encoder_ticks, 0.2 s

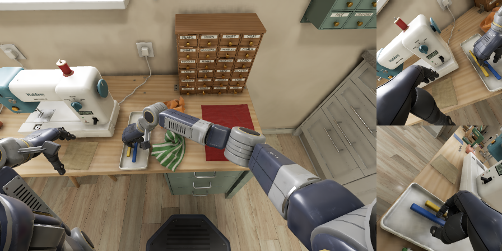R joints -18 56 -66 45 74 -51 -42, 446 226 257, 0 1 -100, -1 100 1, 10, tips 15 29 125, 15 65 125, 6 43 74, -10 41 66, -21 39 59. L joints 85 19 -38 131 34 -109 -14, 330 380 430, 0 0 -100, -98 -17 0, 96, tips 15 12 123, 21 -106 124, 4 -106 125, -13 -107 122, -28 -104 102. Torso joints 586. Base. Head 0 55. Camera 105 2 904, 57 0 -82, 0 -100 0
1845,2682,1301,2563,2886,1473,1569,10,15,29,125,15,65,125,6,43,74,-10,41,66,-21,39,59,3018,2261,1616,3534,2433,812,1889,96,15,12,123,21,-106,124,4,-106,125,-13,-107,122,-28,-104,102,586,0,0,2048,2048,2674

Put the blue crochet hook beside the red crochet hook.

1847,2679,1301,2561,2886,1473,1566,10,15,29,125,15,64,126,6,43,74,-10,41,66,-21,39,59,3018,2262,1616,3533,2433,812,1890,96,15,12,123,21,-106,124,4,-106,125,-13,-107,122,-28,-104,102,586,0,0,2048,2049,2674
